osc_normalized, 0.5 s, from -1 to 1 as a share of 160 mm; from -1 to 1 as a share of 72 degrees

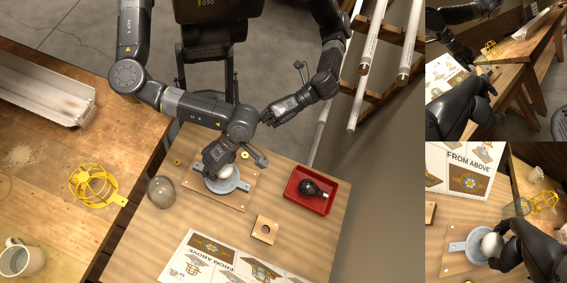R 519 -62 110, -10 24 -97, 39 -88 -25, 50, tips 8 14 123, 25 80 125, 6 79 125, -11 43 56, -22 42 51. L 346 122 59, -5 -35 -94, -36 88 -31, 27, tips 15 -18 124, 16 -76 125, 6 -44 74, -10 -40 66, -22 -39 60. Base. Camera 789 -173 947, -39 10 -91, 16 99 4

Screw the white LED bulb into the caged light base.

[0.004, 0.002, -0.002, 0.000, 0.000, 0.000, -0.21, -0.054, -0.079, 0.000, 0.014, 0.061, 0.001, -0.001, 0.056, 0.001, 0.000, 0.000, 0.000, 0.000, 0.000, 0.000, 0.002, 0.001, -0.001, 0.000, 0.000, 0.000, 0.43, 0.000, 0.000, 0.000, 0.000, 0.000, 0.000, 0.000, 0.000, 0.000, 0.000, 0.000, 0.000, 0.000, 0.000, 0.000, 0.000, 0.000, 0.000]
